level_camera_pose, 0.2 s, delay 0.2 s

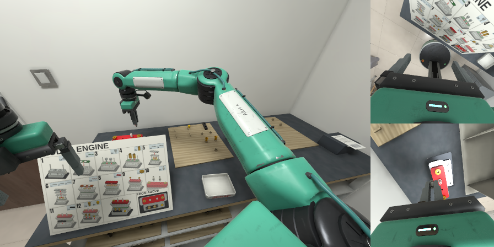R -257 342 542, 0 100 -1, 3 -1 -100, 10. L -293 241 146, 0 100 0, 85 0 53, 110. Base. Head -32 33. Camera 558, 0 55 84, 100 0 0
R436585386500600499503499400010 L427560287500600500585500553110 B500500500 E500500

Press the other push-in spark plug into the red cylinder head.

R419588379500600499511499401000
